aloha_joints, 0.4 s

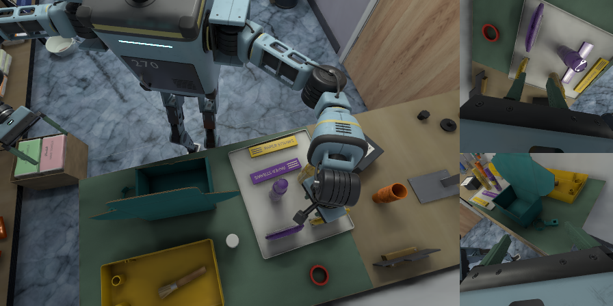R joints 115 76 -100 114 -52 46 -43, 453 -252 284, 32 75 -58, 92 -40 0, 110. L joints 102 64 -76 67 -100 105 -53, 487 568 250, -1 7 -100, -82 -57 -3, 42. Torso joints 503. Base. Camera 638 373 940, -36 -9 -93, -18 98 -3
[1.780, 1.116, -1.324, 1.175, -1.739, 1.825, -0.931, 0.38, 2.002, 1.331, -1.753, 1.982, -0.909, 0.805, -0.754, 1.00, 0.503, 0.000, 0.000, 0.000]

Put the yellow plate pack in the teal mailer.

[1.771, 0.974, -1.448, 1.004, -1.943, 1.842, -1.058, 0.38, 2.002, 1.331, -1.753, 1.981, -0.908, 0.805, -0.755, 1.00, 0.503, 0.000, 0.000, 0.000]
